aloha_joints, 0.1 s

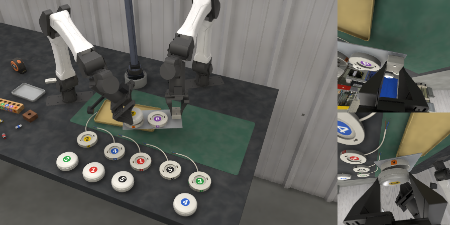R joints 28 3 110 38 53 -45, 348 -60 112, 6 71 -70, -99 12 3, 74. L joints 36 -1 113 41 101 24, 343 114 91, 47 -10 -88, 17 98 -1, 34. Camera 1273 -105 944, -73 15 -67, 20 98 0
[0.630, -0.011, 1.979, 0.715, 1.770, 0.413, 0.45, 0.487, 0.055, 1.913, 0.669, 0.931, -0.784, 0.99]

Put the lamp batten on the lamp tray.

[0.630, -0.011, 1.979, 0.715, 1.770, 0.413, 0.31, 0.491, 0.062, 1.896, 0.689, 0.933, -0.798, 0.92]
